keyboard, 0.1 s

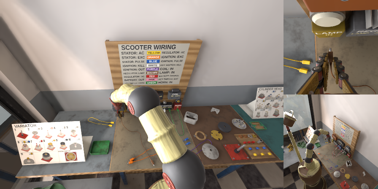R -176 770 619, 0 98 21, 100 -1 5, 11. Base. Camera 863, 0 65 76, 100 0 0

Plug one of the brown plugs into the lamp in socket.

> w4 x11
